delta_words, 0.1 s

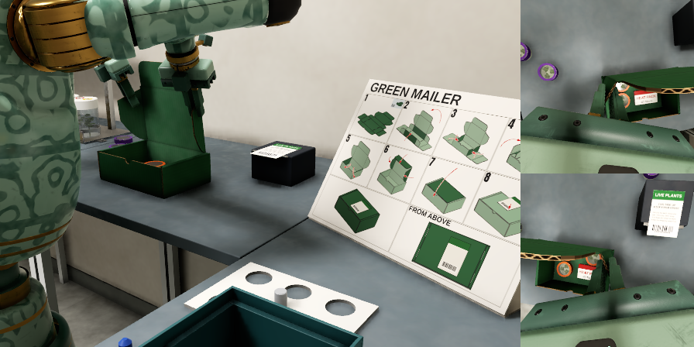R -147 211 1149, 12 91 39, 95 1 -31, 9. L -327 213 1292, 34 92 21, 54 -1 -84, 10. Base. Camera 392, 0 30 95, 100 1 0

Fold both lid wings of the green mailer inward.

R left 16 up 1 away 10 tipnear 1 cw 16 open 5 L right 13 near 13 ccw 16 open 4
